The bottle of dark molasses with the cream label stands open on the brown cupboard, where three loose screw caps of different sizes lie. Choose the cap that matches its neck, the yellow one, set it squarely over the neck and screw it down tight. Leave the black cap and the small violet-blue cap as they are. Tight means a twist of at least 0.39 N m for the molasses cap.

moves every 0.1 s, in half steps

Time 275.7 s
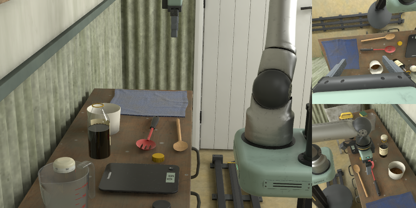C518 R515581695500600500494500400110e602530671

R500500500500500500490
R498508487500494500500
R494522466500486500490
R490538440500476500500
R487552418500468500490
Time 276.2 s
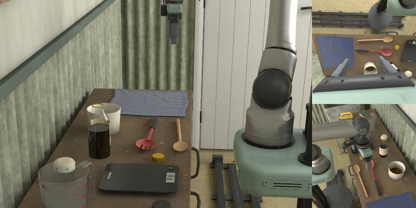C518 R513588685500600500508500400080e603530671

R486560407500466500500e496508511
R485562405500464500490e489510515
R485564405498464499500e480506515
R485564405498464499490e470504513
R486566407499464502500e463504511
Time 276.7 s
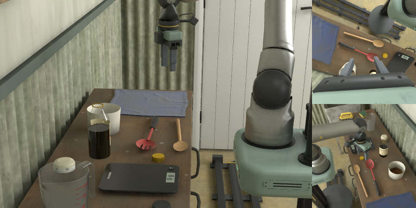C518 R509606659500600500542500409060e598532674

R486568409499464502500e453502510
R485568411500466500500e441502508
R485570411498466499500
R486572413498464499500
R488576416499464502500
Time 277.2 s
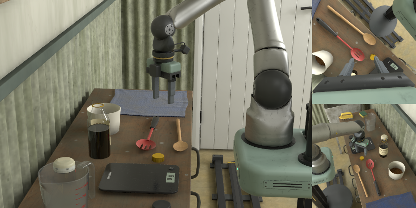C518 R505626634501600500570500429060e580532675

R488582420499464502500e409512495
R490586427500466500500e400522497
R490584440500468500500e404526491
R494576456499470502500e418528494
R496562473497474501500e439526499
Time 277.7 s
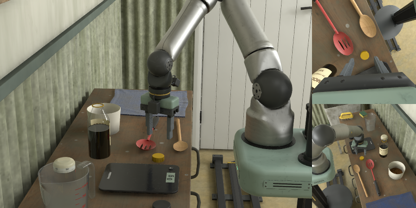C518 R503648617500600500589500454060e554538673

R497544489498482499500e461522502
R499526496500490500500e480514502
Re493506502
hold
hold
R500502500
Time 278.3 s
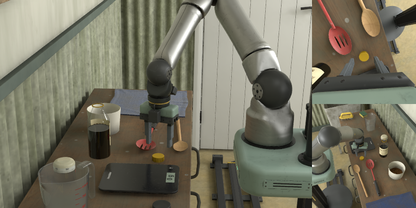C518 R502653616500600500592500460060e548541673

R499516497
R497530495500498500500
R497534495
R497534495
R499530497
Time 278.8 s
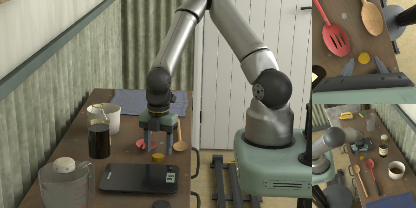C518 R502661615500600500592500461060e541545673

R498524499
R500518500
R500512500
R500506500
hold
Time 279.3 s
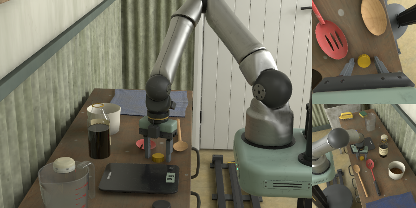C518 R501665615500600500592500461060e538547673

hold
R500500500500500500460
R500500500500500500460
R500500500500500500460
R500500500500500500490
R500500500500500500490
R500500500500500500490
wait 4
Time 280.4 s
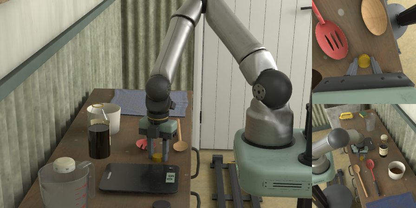C518 R501665615500600500592500461036e538547673

R500474500
R496446501500498500500
R487420502500486500500
R478402503500472500500
R469396505500460500500
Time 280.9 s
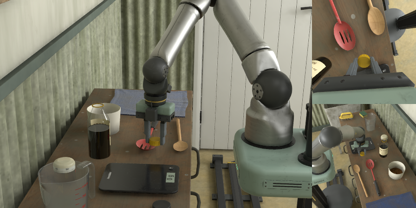C518 R499648615500600500596500471036e548541674

R458398505500450500500
R445402507500446500500
R439406507500446500500
R427414510501444498500e469528511
R418422511501444498500e453534503
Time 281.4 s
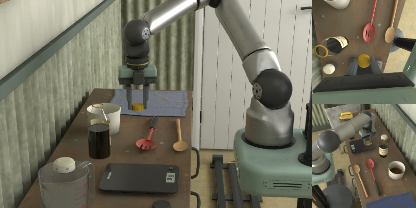C518 R484621618500600500598500522036e549545678

R410434512500446500500e443532494
R406448511499446502500e437532486
R410468512502450501500e437536481
R420486512502456501500
R439498507499466502500
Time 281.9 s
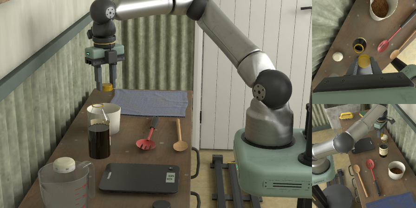C518 R460609621501600500576500565036e532554675

R458504505499476502500
R480504504502486501500
R494502500
hold
hold
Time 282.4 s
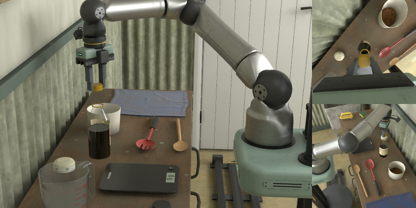C518 R454609622500600500568500573036e528557673

R501516503
R503532505
R501536503
R502532501
R502524501
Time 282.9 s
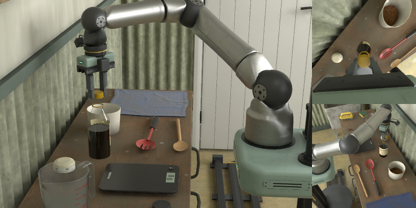C518 R455616622500600500568500573036e528560675

R499516502
R500512500
R500510500
R500510500
R500510500
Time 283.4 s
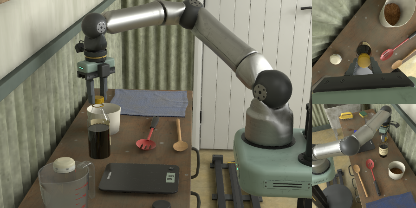C518 R455620622500600500568500573036e528561675

R500506500
hold
hold
R500506500500522500500
R500512500500558500500
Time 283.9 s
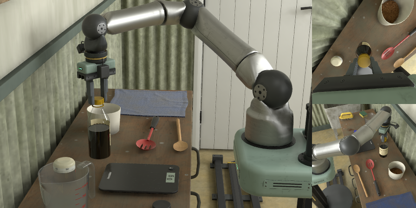C518 R455621622500600500577500564036e528560675

R500518500500584500500
R500524500500592500500
R500528500500592500500
R500532500500592500500
R500534500500594500500
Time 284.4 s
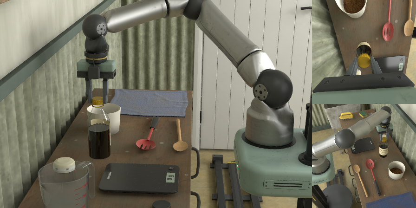C518 R455621622499600500598501482037e530552670

R500536500500594500500
R500536500501592498500
R500536500499592497500
R499538502498594499500
R500536500500594500500
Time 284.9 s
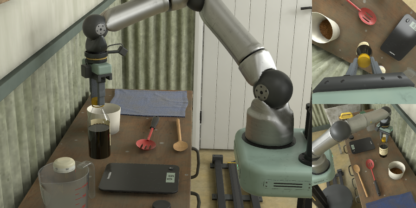C518 R455621622499600500548501412037e533544664

R500536500501592498500
R500536500499592497500
R500538500499594497500
R500536500499594497500
R500536500498592499500
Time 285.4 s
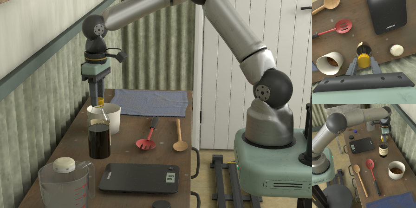C518 R455621622500600501462500407036e534538656

R500536500498592499500
R500536500498594499500
R500536500498594499500
R500536500498592499500
R500538500498592499500
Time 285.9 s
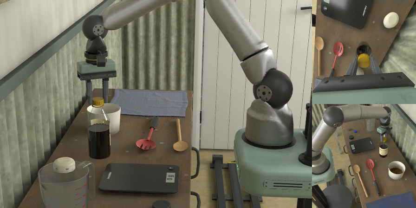C518 R455621622499600501404500470037e536533648

R500538500498594499500
R500536500498594499500
R500536500498594499500
R500538500498590499500
R500538500498580499500
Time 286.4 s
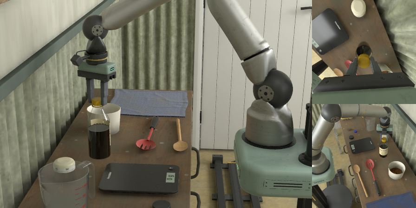C518 R455622622499600500415499553037e536530642

R500538500499570497500
R501536503499554497500
R501534503501536498500
R501534503501520498500
hold
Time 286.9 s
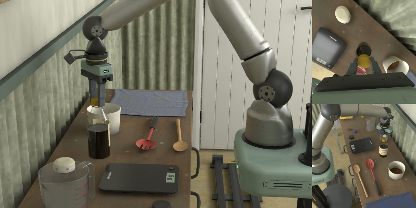C518 R454622622499600500438499578036e537529639

hold
R500500500e499502508
R502498501e501506517
R502496501e499506516
R502494501500500500530e500502513
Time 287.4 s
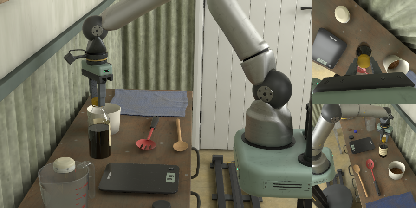C518 R455622622500600500439500579036e537530642

hold
R500496500
hold
R500496500
R503480499e506498506
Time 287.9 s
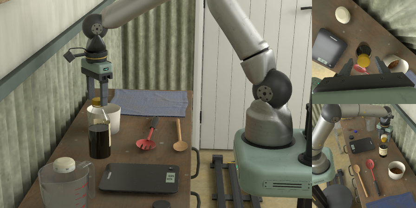C518 R455620622500600500439500579066e537530643

R506460500e514496515
R519442500e526490517
R532434498e542478507
R549440499
R561454499
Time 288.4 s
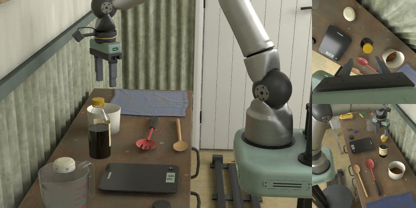C518 R463604622499600500439499579066e547525644

R559470499
R549484499
R528496499
R509500499
hold
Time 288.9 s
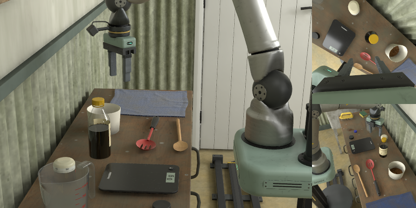C518 R472601622499600500439500579066e558519640

hold
hold
hold
hold
hold
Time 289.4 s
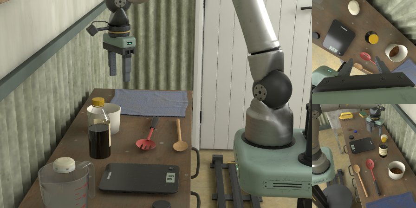C518 R472601622500600500439500579066e558519640

hold
hold
hold
hold
hold
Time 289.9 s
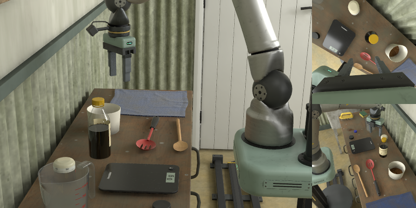C518 R472601622500600500439500579066e558519640

done
